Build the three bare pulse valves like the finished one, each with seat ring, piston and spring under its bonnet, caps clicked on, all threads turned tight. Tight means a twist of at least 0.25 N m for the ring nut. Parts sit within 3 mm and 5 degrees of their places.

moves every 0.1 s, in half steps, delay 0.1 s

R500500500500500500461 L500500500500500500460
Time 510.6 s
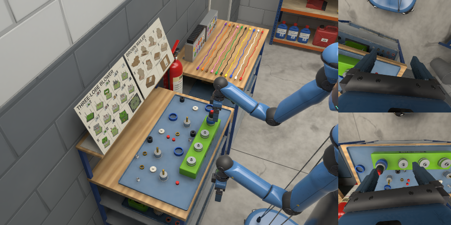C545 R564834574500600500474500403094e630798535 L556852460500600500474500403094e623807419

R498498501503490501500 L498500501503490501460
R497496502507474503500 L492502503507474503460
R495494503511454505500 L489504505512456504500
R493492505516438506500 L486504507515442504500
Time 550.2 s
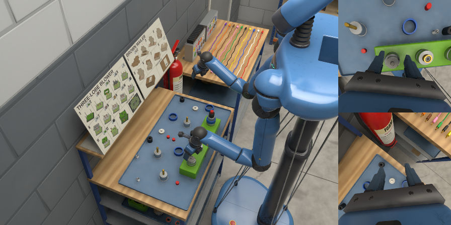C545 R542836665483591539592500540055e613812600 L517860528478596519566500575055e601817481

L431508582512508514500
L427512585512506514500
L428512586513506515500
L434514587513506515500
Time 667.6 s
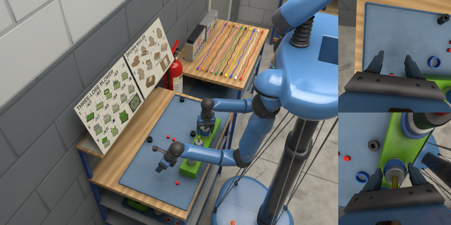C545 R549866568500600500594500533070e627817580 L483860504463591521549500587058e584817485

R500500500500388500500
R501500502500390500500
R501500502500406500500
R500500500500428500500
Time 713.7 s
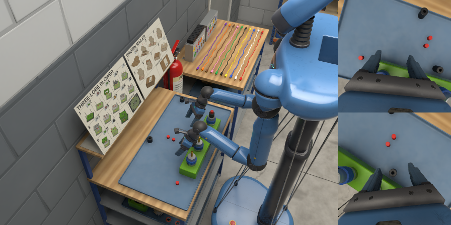C545 R526860585460591488470500596072e629817583 L506858534451586514532502595072e600817480

L438520555509520523500
L432526560506516515500
L430532563504510509500
L429532566502508503500
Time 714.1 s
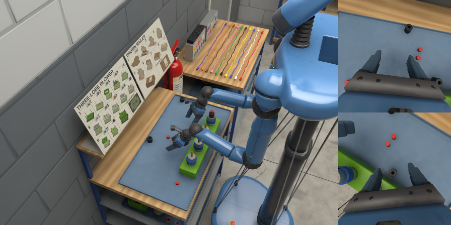C545 R526860585460591488470500596072e629817583 L490864548441576526544503590072e590817487

L429532566503506501500
L426530566
L428526565503500498500
L438522558
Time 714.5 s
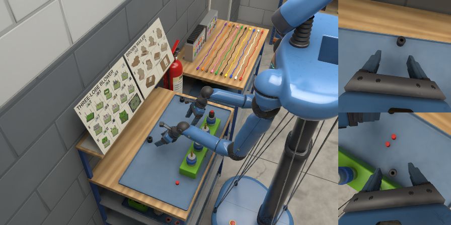C545 R526860585460591488470500596072e629817583 L476870561441576529546502589072e572814500

L448518548501500497500
L459514536
L471510525
L484506516
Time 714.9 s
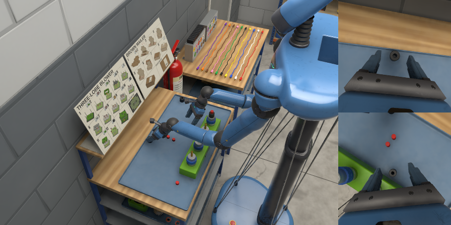C545 R526861585460591488470500596072e629817583 L465874571443576529546501589072e560807509

L491502508
L497500502
L500498500502498499500
hold
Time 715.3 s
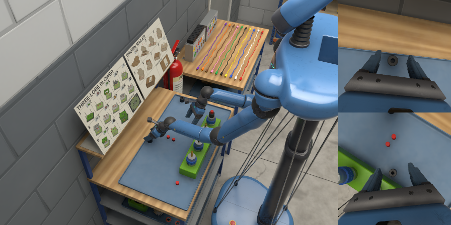C545 R526860585460591488470500596072e629817583 L463875573443576529546500589072e558806510

L500500500500500500500
L500502500500500500479
L499518498
L499536498
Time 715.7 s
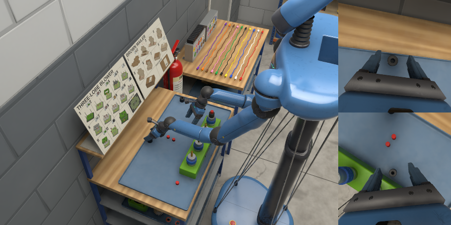C545 R526860585460591488470500596072e629817583 L463877573443577529545500589072e558805511

L499538498
L500532500
L502522499
L500510500
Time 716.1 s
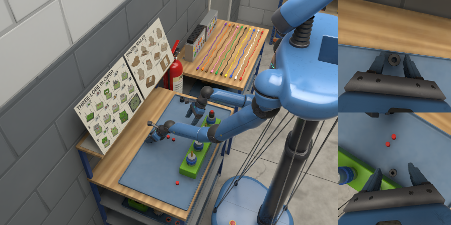C545 R526861585460591488470500596072e629817583 L463884573443577529545500589051e554803513

L500504500
hold
hold
L500500500498500501476
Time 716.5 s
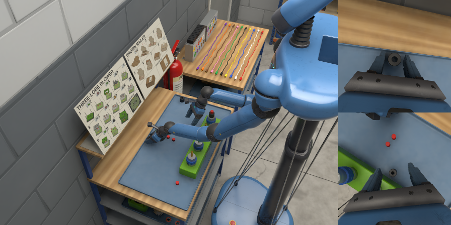C545 R526860585460591488470500596072e629817583 L463885573443577529545500589051e554803514

hold
hold
hold
hold
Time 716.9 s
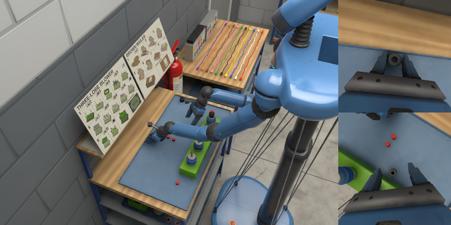C545 R526861585460591488470500596072e629817583 L463885573442576529545501589034e554802514

hold
L502490499
L506474498500500500493
L517458493500502500504
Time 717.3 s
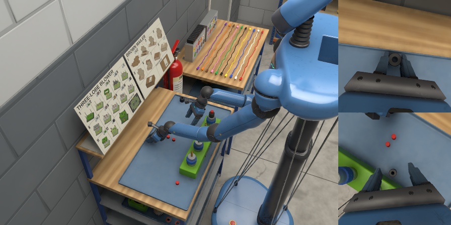C545 R526861585460591488470500596072e629817583 L463882572443577529545500589033e556804512

L536448485
L557444477502502499500
L574442470500504500500
L582444467500504500500
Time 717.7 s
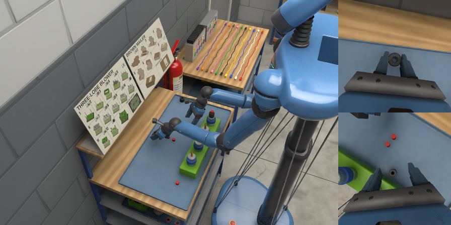C545 R526861585460591488470500595072e629817583 L475870568444577530547500588033e571813502

L582446467500504500500
L582446467500506500500
L583446469500506500500
L583446469500506500500
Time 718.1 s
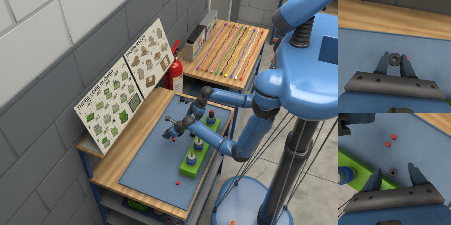C545 R526861585460591488470500595072e629817583 L494858560445577532551500586033e587817490

L582446467500506500500
L582446467500506500500
L583446469500508500500
L583448469500508500500
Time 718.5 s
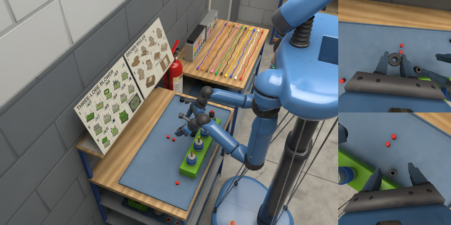C545 R526860585460591488470500595072e629817583 L513846553446577535555500583033e600817478

L585450468500508500500
L580460469500510500500
L573474471500510500500
L556494478500508500500
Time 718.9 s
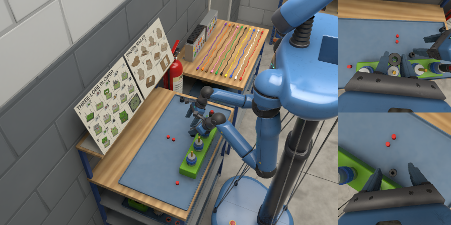C545 R526860585460591488470500595072e629817583 L532837546449577539561500579033e610814465

L535516488500506500500
L517524496
L504518499
L500510500
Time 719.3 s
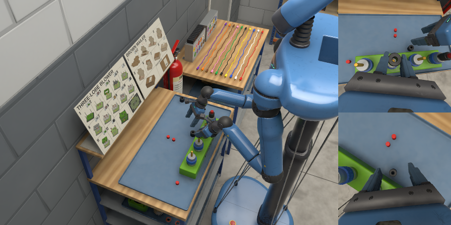C545 R526860585460591488470500596072e629817583 L536841545450577540563500578033e613812460

hold
hold
hold
L502506499
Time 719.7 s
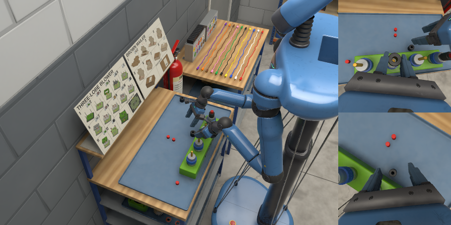C545 R526860585460591488470500596072e629817583 L536841545450577540563500578033e613812460

L502512499
L502514499
L500514500
L500518500
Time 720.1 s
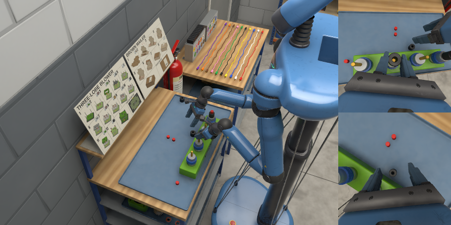C545 R526860585460591488470500596072e629817583 L536844545450577540563500578033e614812459

L502524499
L502526499
L502528499
L502524499
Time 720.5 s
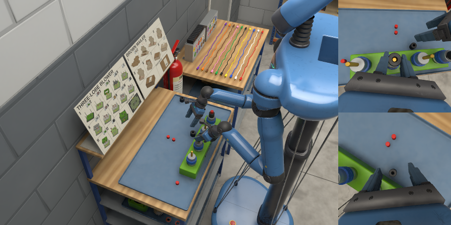C545 R526860585460591488470500596072e629817583 L536851545450577540563500578033e614811458

L502518499
L502512499
L502506499
hold
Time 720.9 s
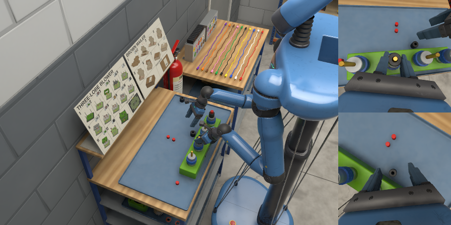C545 R526861585460591488470500596072e629817583 L536853545450577540563500578033e614811458

hold
R500500500500500500471 L502500499500500500514
hold
R502498499
hold
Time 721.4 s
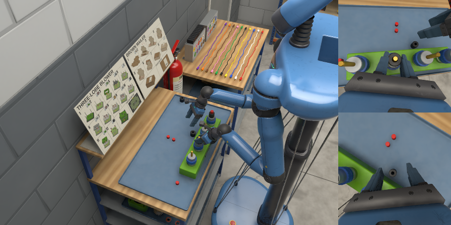C545 R526860585460591488470500596049e629817583 L536853545450577540563500578046e615811458

hold
hold
R500502500 L498496501
R502508496503500491500 L498480501
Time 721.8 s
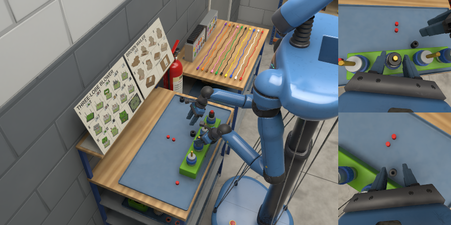C545 R526861585460591488470500596043e629817583 L536853545450577540563500578047e615811458

R506516491505500479500 L498462497
R508526487507500468500 L492446481499494498500
R511534488511502460500 L485440461498484497500
R510540490512504458500 L474450435495472493500
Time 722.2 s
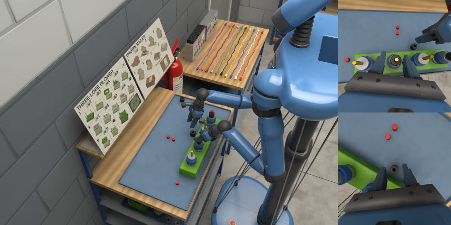C545 R528866583481598494471500596043e619815583 L534842540449578537558500581047e616811459

R510544493511506463500 L463466409496462491500
R507540495508504477500 L460486396496454491500
R503534498503502491500 L462504393495450489500
R502524499 L462512393495450489500
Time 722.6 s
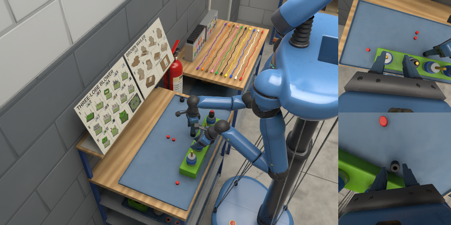C545 R530876582500600500474500597043e609813582 L525839515446583514524499597047e622811466

R500512500 L461518391496450491500
R500504500 L461520391496448491500
L461520391498448490500
L462520393499450491500
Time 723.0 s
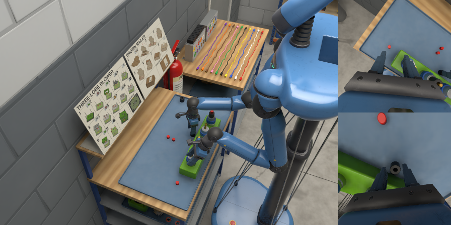C545 R530877582500600500474500597043e609813582 L518842494451587495490500600047e621813477

L462520393500452493500
L463520394500456493500
L461520395501458494500
L461524395499460496500
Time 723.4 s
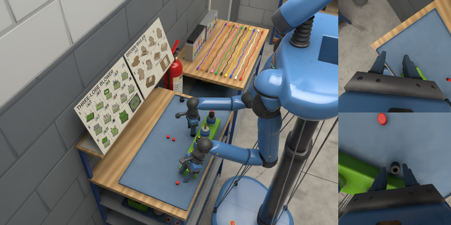C545 R530877582500600500474500597043e609813582 L510847471460590481458500591047e610816485

L464528399501464497500
L470534414502470499500
L476540434500478500500
L484542460499486498500
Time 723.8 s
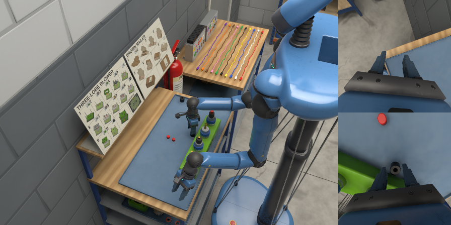C545 R530877582500600500474500597043e609813582 L503854452467591474438500579047e599817485

L491536480
L497524492498498501500
L501514497
hold
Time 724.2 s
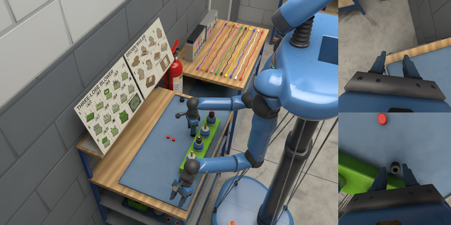C545 R530877582500600500474500597043e609813582 L502860449468591473436500577047e598818485

L500502500
hold
hold
R500518500
R500536500
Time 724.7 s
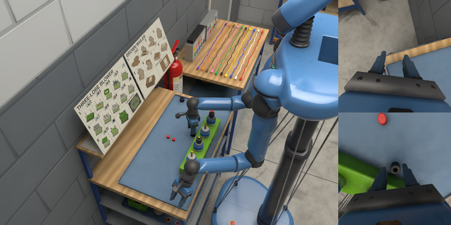C545 R530879582500600500474500597043e609813582 L502860449468591473436500577047e598817485

R500540500
R500534500
R500522500
R502512499
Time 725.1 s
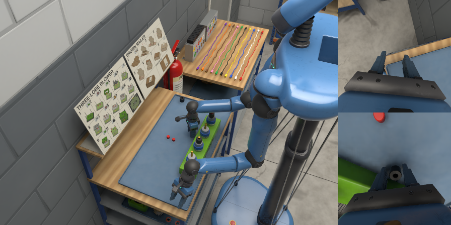C545 R530886582500600500474500597043e608812582 L502860449468591473436500577047e598818485

hold
R503502501
hold
hold
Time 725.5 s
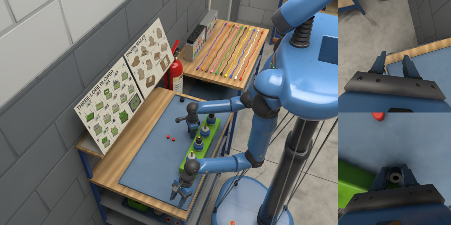C545 R530887582500600500474500597043e608812582 L502860449468591473436500577047e598818485

R500500500500500500483
hold
hold
R500498500
hold
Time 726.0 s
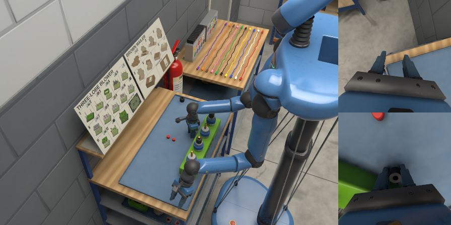C545 R530887582500600500474500597033e608812582 L502860449468591473436500577047e598818485

hold
R500496500
R499482498500500500504
R497466495500498500500
R489450484500496500500
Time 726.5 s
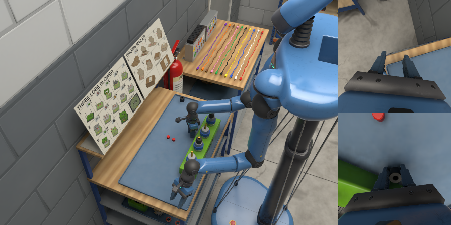C545 R529884582500600500474500597033e609812582 L502860449468591473436500577047e598818485

R479440470500492500500
R469432458500490500500
R463428450499488498500 L500500500
R461426447499488498500
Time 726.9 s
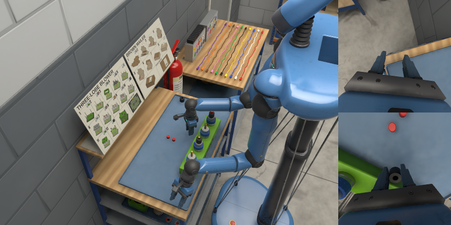C545 R524871574499600500468500595033e603810579 L502860449468590473436500577047e598818485

R461428444500488500500
R467432438500486500500
R474434431500484500500
R486440424500482500500
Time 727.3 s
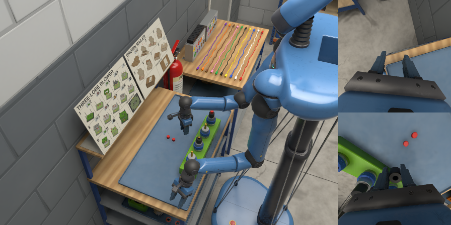C545 R516853559500600500456500590033e594805573 L502860449468591473436500577047e598818485

R496448417500482500500
R507460412500480500500
R515468409500480500500
R522476409500480500500
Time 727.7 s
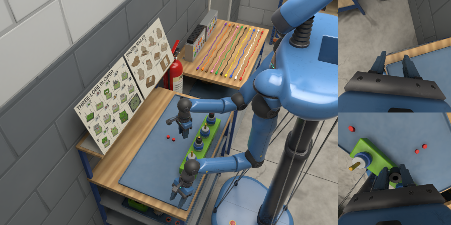C545 R516845542500600500445499583033e591802565 L502860449468591473436500577047e598818485

R526480411499478498500
R526486419499480498500
R523492431500484500500
R516500450500490500500
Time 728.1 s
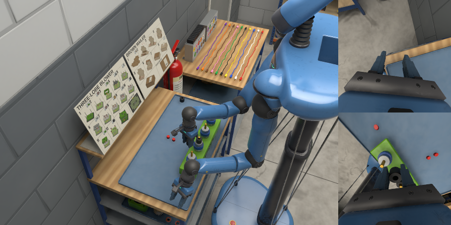C545 R522841521500600501432499573033e591800557 L502860449468591473436500577047e598818485

R510508469498494501500
R506512484498496501500
R502510496
hold
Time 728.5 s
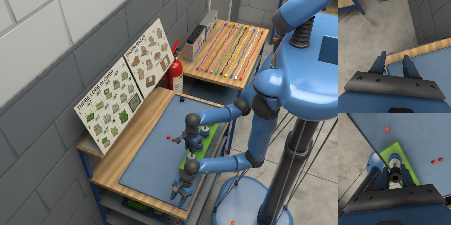C545 R524843517499600500429500571033e592800555 L502860449468591473436500577047e598818485

R501500502
hold
hold
R500506500
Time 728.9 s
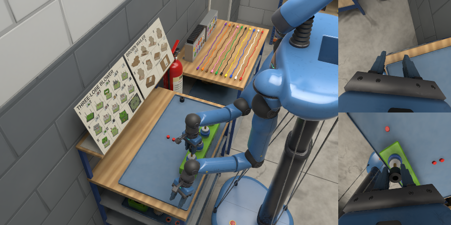C545 R524843517499600500429500571033e592800556 L502860449468591473436500577047e598818485

R500512500
R500514500
R500514500
R500518500
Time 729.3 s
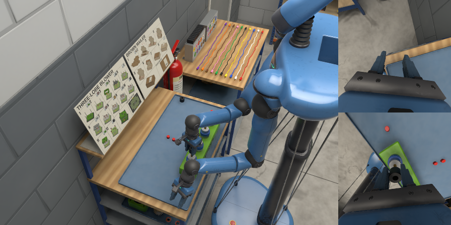C545 R524847517499600500429500571033e593800556 L502860449468591473436500577047e598818485

R500522500
R500526500
R500528500
R500524500
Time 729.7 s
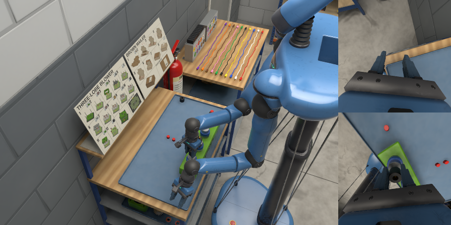C545 R524853517500600500429500571033e593801556 L502860449468591473436500577047e598818485

R500518500
R500510500
R500504500
hold
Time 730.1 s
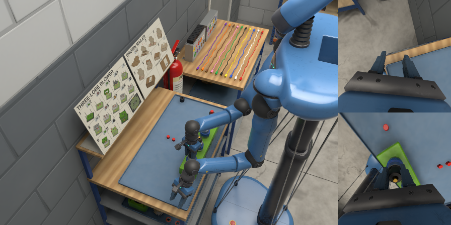C545 R524855517499600500429500571033e594801556 L502860449468591473436500577047e598817485

hold
hold
R500500500499500498518
hold
hold
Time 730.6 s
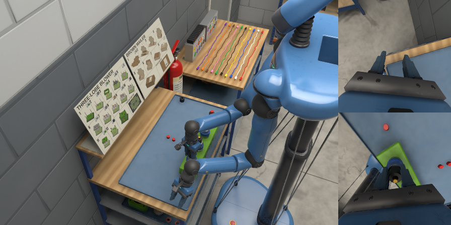C545 R524856517500600499429501571033e593801556 L502860449468591473436500577047e598817485

hold
hold
hold
hold
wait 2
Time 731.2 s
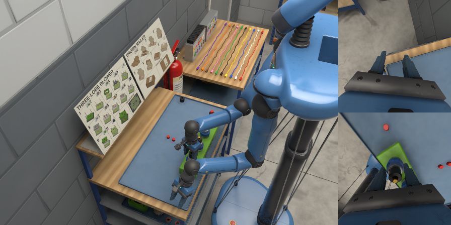C545 R524856517500600499429500571051e593801556 L502860449468591473436500577047e598817485

hold
R501490502
R501472502
R500454510501502502500
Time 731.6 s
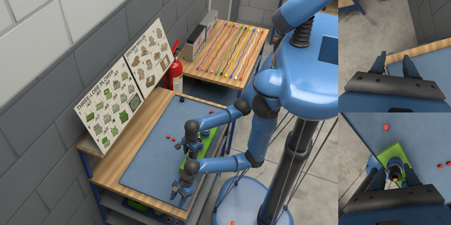C545 R524851517500600500429500571051e593801556 L502860449468591473436500577047e598818485

R500442524499506503500
R499448552496510505500
R498466582495516506500
R498488599495522506500
